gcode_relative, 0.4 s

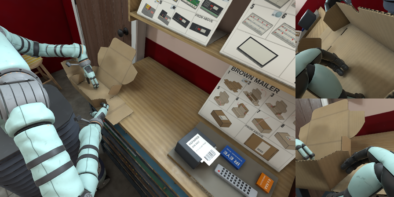R 271 -132 885, 14 87 -47, 98 -6 19, 50, tips 13 8 104, 17 69 106, 4 70 105. L 357 58 865, 1 -3 -100, -2 100 -3, 49, tips 16 -7 104, 18 -70 105, 3 -69 105. Base. Camera 47 -661 1536, 52 45 -72, 71 -70 7

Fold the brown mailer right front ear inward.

T1 G91 G1 X8.7 Y22.5 Z1.0 A-0.2 B-5.5 C0.1 S51.1
T1 M100 (index) -0.2 0.8 -1.0
T1 M100 (middle) -1.1 -0.2 0.0
T2 G91 G1 X0.0 Y0.0 Z0.0 A0.0 B0.0 C0.0 S48.1
T2 M100 (thumb) -2.5 -0.9 0.4
